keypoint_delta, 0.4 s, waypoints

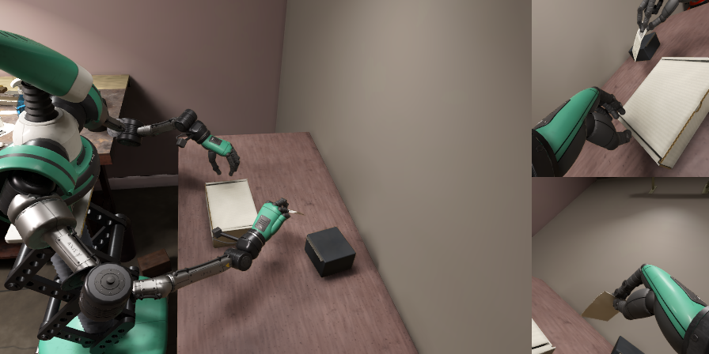R 93 774 811, 54 43 72, 26 -90 35, 0, tips 14 40 124, 23 49 125, 6 54 124, -10 43 55, -22 42 51. L -95 816 1035, 18 98 -6, -96 19 20, 30, tips 15 -24 125, 21 -69 126, 4 -69 125, -12 -70 121, -28 -72 109. Base. Camera 1805, 4 63 78, 100 -6 0

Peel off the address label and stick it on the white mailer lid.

R473499524439507527435499534t502509497i499498499m500496498r500500500l501500500 L500500499504500499496502501t500500499i500500500m500499501r500500500l500500500 B500500500
